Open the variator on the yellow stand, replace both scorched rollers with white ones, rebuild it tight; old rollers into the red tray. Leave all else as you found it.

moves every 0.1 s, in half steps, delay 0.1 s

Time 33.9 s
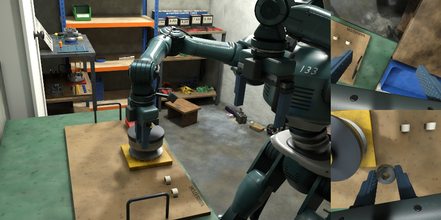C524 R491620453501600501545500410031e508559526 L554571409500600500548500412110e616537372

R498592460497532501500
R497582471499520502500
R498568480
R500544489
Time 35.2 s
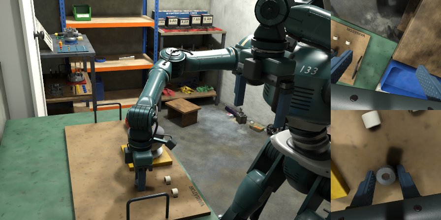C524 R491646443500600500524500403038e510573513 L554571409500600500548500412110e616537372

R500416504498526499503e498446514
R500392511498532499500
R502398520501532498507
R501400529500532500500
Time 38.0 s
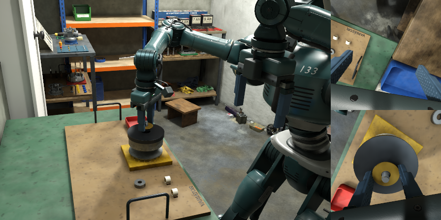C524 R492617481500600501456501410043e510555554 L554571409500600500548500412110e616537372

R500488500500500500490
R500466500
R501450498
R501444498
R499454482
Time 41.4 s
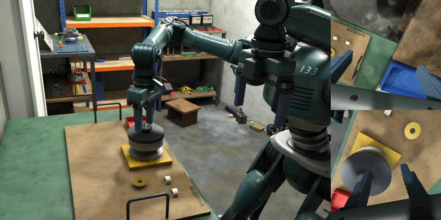C524 R492609469500600500452500412051e509552539 L554571409500600500548500412110e616537372

R505500570500502500500
R502500525
hold
hold
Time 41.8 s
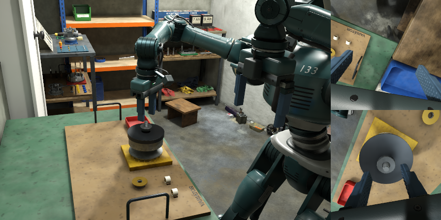C524 R492609481500600500451500413051e511551554 L554571409500600500548500412110e616537372

hold
hold
R499532502
R499560502
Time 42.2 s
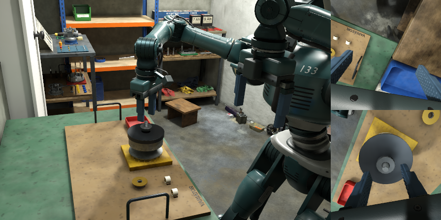C524 R492609481500600500451500413051e511551554 L554571409500600500548500412110e616537372

R499554502
R500526500
hold
R500502500
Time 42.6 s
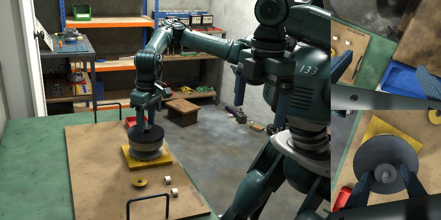C524 R492618481500600500451500413051e510555554 L554571409500600500548500412110e616537372

hold
R500500500501500498460
R500500500501500498460
R500500500500500500460
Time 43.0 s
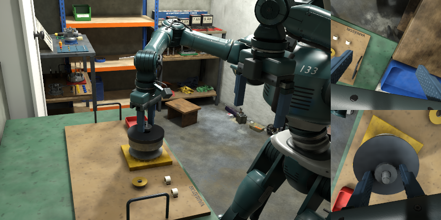C524 R492618481501600501451501413042e510555554 L554571409500600500548500412110e616537372

R500500500500500500463
hold
hold
R500488500
R500466500
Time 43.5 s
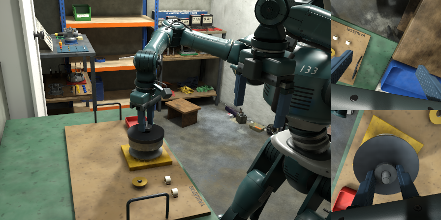C524 R492618481501600501451501413036e510555554 L554571409500600500548500412110e616537372

R500448500
R500442500
R491454485
R472472460e497482455
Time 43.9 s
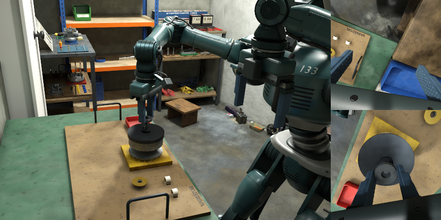C524 R492609481501600500451501413036e511552554 L554571409500600500548500412110e616537372

R455496437
R445520425
R443544424499500502500
R447560430
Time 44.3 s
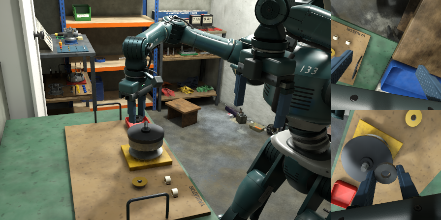C524 R484608470501600501451501413036e509551540 L554571409500600500548500412110e616537372

R454576439
R463590449
R469596461
R473598467
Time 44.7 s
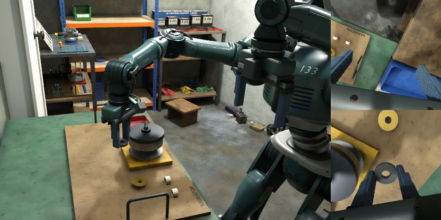C524 R475622456501600500451501413036e509561523 L554571409500600500548500412110e616537372

R479590474
R486580481
R491560490501500503500
R495536496
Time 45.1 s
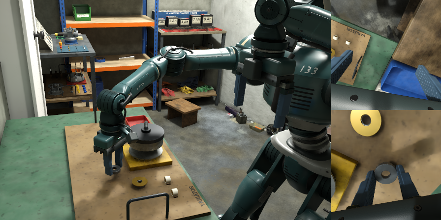C524 R470641451501600500451501413036e510572513 L554571409500600500548500412110e616537372

R498514499499500502510
R500504500500500500508
R500502500500500500500
hold
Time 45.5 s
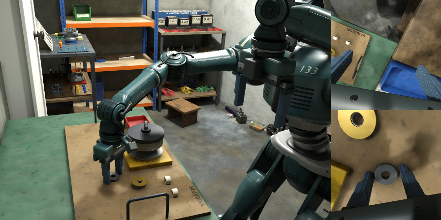C524 R470646450500600500451500413044e511575511 L554571409500600500548500412110e616537372

hold
hold
R502458501
R503416503
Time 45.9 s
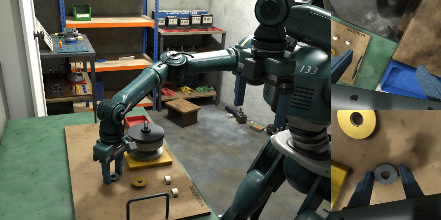C524 R470646450500600500451500413044e511575511 L554571409500600500548500412110e616537372

R504390506500502500500
R509396510e500440522
R514400517500504500500e498438530
R522406531e496444546
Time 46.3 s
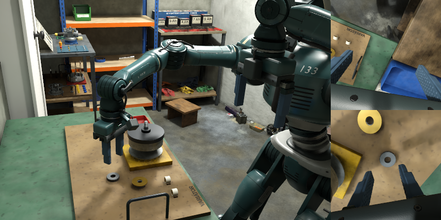C524 R471626451500600500450500413044e510564515 L554571409500600500548500412110e616537372

R537428551499502497500e494454576
R549454569499502497497e494462595
R557478581501502498497
R562488585501502498500
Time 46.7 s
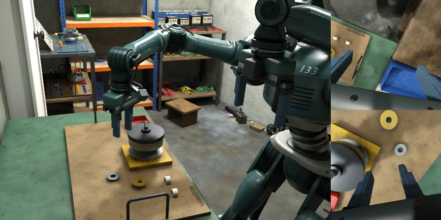C524 R478611461500600500449500414041e509554530 L554571409500600500548500412110e616537372

R564496586501502498500
R560498580501502498500
R539500551501502498500
R514500519
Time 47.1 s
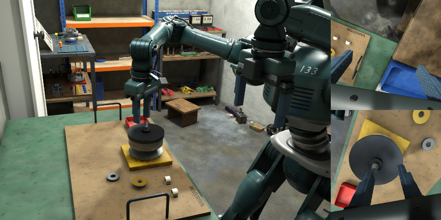C524 R490609478500600500448500415041e511552551 L554571409500600500548500412110e616537372

hold
hold
hold
hold
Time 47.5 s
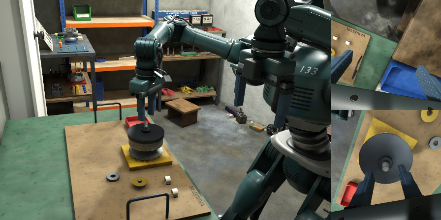C524 R492609481500600500447500415041e511552554 L554571409500600500548500412110e616537372

R500542500
R500576500e494522499
R501566503e496518500
R500530500
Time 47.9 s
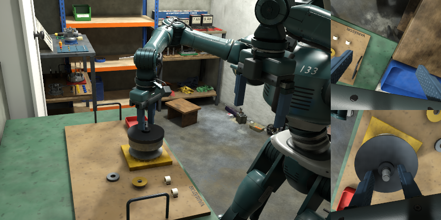C524 R492618481501600501447501415041e510554554 L554571409500600500548500412110e616537372

R500508500
hold
hold
R500500500500500500460
hold
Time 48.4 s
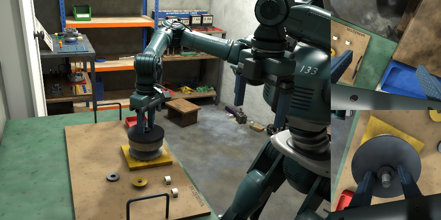C524 R492620481500600500447501415041e510556554 L554571409500600500548500412110e616537372

hold
hold
hold
hold
R500488500
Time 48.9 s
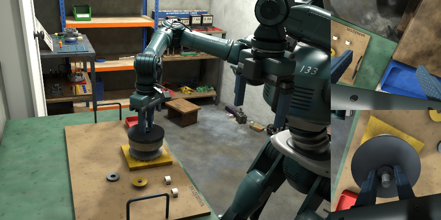C524 R492620481500600500447501415029e510556554 L554571409500600500548500412110e616537372

R500466500
R500448500
R500442500
R500444500
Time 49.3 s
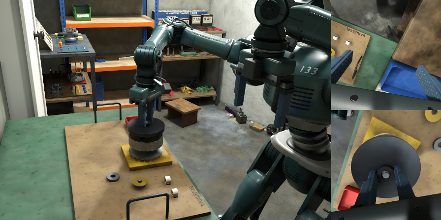C524 R492613481500600500447501415029e511554554 L554571409500600500548500412110e616537372

R500444500
R486452496
R459466494
R430488490
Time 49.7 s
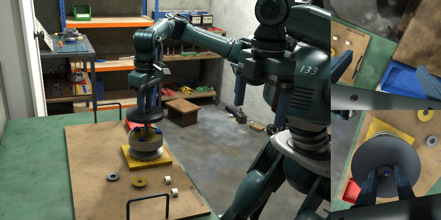C524 R490602481500600500447501415029e512550553 L554571409500600500548500412110e616537372

R412506487
R404522485499500502500
R406536486e487522443
R414554487e491526444
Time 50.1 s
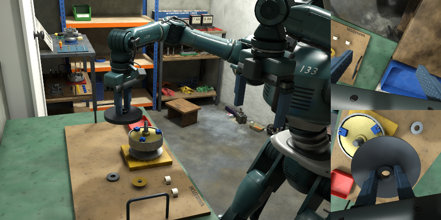C524 R472604478501600500447501415029e510552545 L554571409500600500548500412110e616537372

R427568488
R440582492
R455590494
R468592497
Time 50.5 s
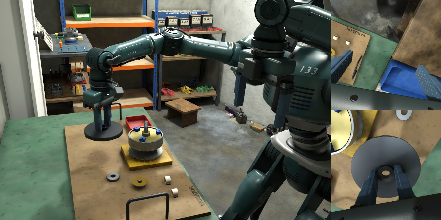C524 R458619475501600500447501415029e508559533 L554571409500600500548500412110e616537372

R479588498
R486576496
R492566499
R496550498
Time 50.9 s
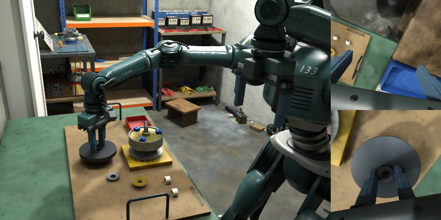C524 R454638475501600500447500415029e507571527 L554571409500600500548500412110e616537372

R497530501
R500512500502500501510
R500504500502500501507
hold
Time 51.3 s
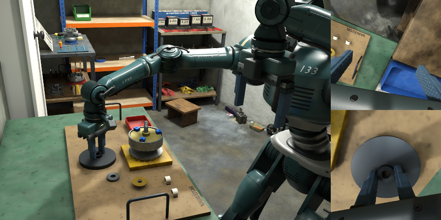C524 R454642475500600500447501415034e507573526 L554571409500600500548500412110e616537372

hold
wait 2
R504462502500504500500
R506422501500506500500
R514398502497508501500
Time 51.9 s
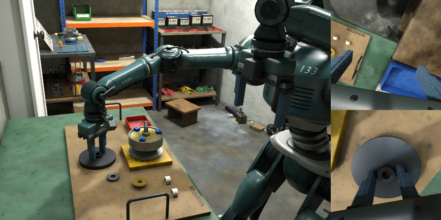C524 R454640475501600501446501416036e507572526 L554571409500600500548500412110e616537372

R524404504500508500500
R536412507501508498500
R550422506501506498500
R568440509500508500500e509452556
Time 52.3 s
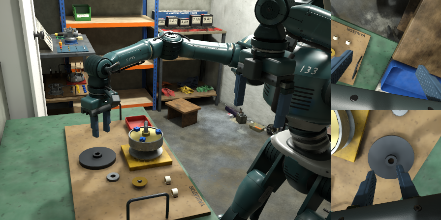C524 R458620475500600500442500419036e507561533 L554571409500600500548500412110e616537372

R583458514500508500500
R593478516499508497500
R596488515499508497500
R597494513501508498500
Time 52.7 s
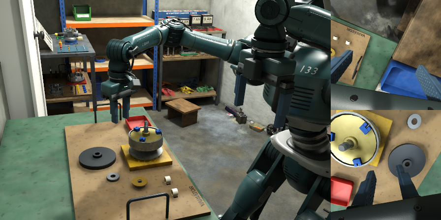C524 R477610479500600500437500423036e510553549 L554571409500600500548500412110e616537372

R590494512501506498500
R558496507
R523498503
hold
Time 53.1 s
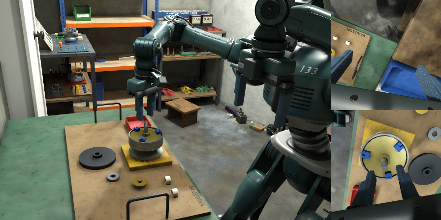C524 R492608481500600500434500425036e511551554 L554571409500600500548500412110e616537372

hold
R498528499500502500500
R498556499
R500570500e494524499
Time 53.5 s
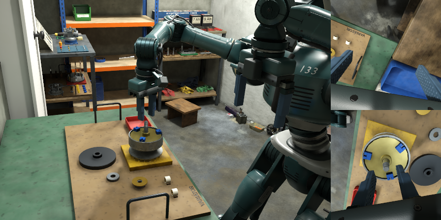C524 R492610481500600500434500425036e511552554 L554571409500600500548500412110e616537372

R500562500e494520498
R500542500e496514498
R500524500e498506499
hold
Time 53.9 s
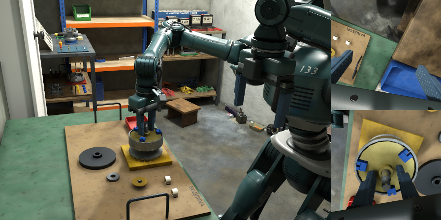C524 R492623481500600500433500425036e510557554 L554571409500600500548500412110e616537372

hold
hold
R501500498500500500464
hold
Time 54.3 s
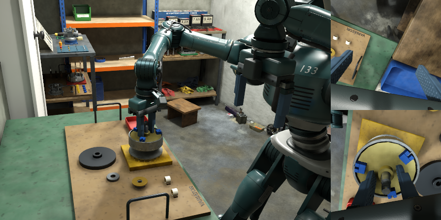C524 R492624481500600500433500425036e510557553 L554571409500600500548500412110e616537372

R500500500
hold
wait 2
R500486500
R500464500
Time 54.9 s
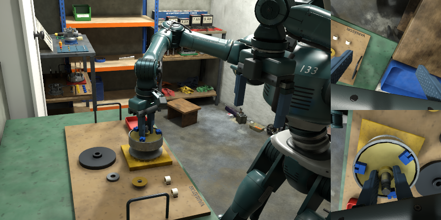C524 R492624481500600500433500425026e510557553 L554571409500600500548500412110e616537372

R500444500
R500438500
R500438500
R500438500
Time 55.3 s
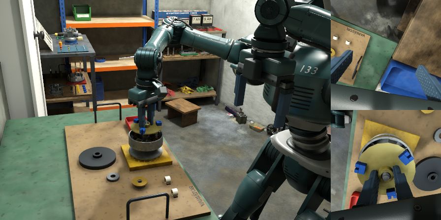C524 R492614481500600500433500425026e511553554 L554571409500600500548500412110e616537372

R488448508
R469466526
R451486544
R439504557
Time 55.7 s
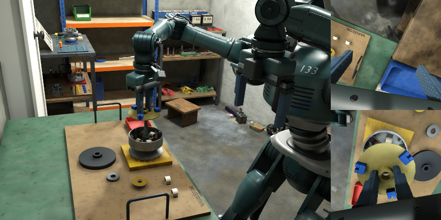C524 R489604483500600500434500425026e512550555 L554571409500600500548500412110e616537372

R436522558e504512526
R436536558
R441548551
R447560547
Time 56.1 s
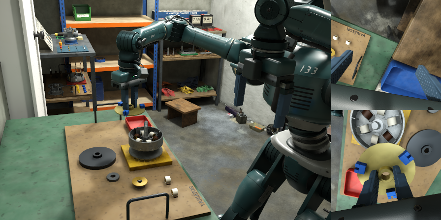C524 R476608495500600500433500425026e513553561 L554571409500600500548500412110e616537372

R456570538
R465578531
R472584525
R477586523
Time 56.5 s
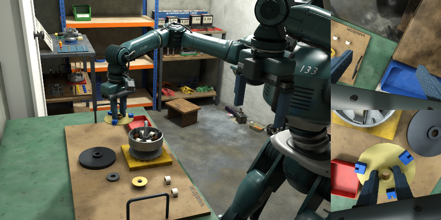C524 R467622503500600500433500425026e512560563 L554571409500600500548500412110e616537372

R481582518
R488578512e496526494
R496560505
R500534500
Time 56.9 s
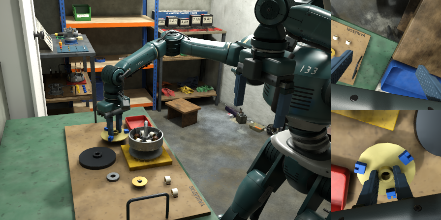C524 R462642507500600500433500425026e510568562 L554571409500600500548500412110e616537372

R501512498500498500510
R501506498500498500507
R500504500
hold
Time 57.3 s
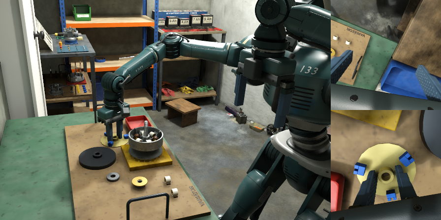C524 R462645507500600500434500425032e510569561 L554571409500600500548500412110e616537372

hold
hold
R501464498500490500500
R504424495500478500497
R511402485500472500500
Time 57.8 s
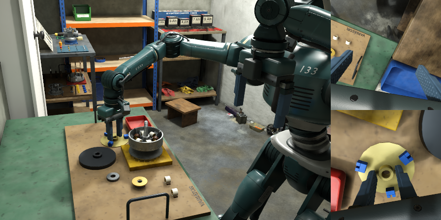C524 R462640506500600500438500422033e510568562 L554571409500600500548500412110e616537372

R520408478500470500495
R533424462500470500500
R545442450500472500496e500466485
R555464437501472498500e496474474
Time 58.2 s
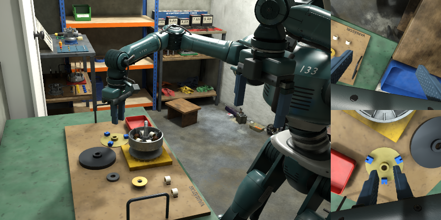C524 R468622501500600500456500410022e512561563 L554571409500600500548500412110e616537372

R561482428501472498497
R564496427500472500500
R559498432500474500500
R538500457500484500500
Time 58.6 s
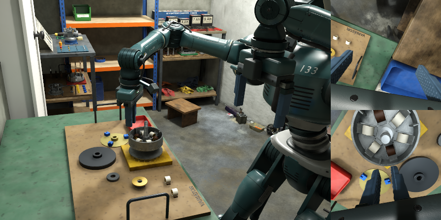C524 R482619484500600500477500403019e510557555 L554571409500600500548500412110e616537372

hold
hold
hold
R500500500
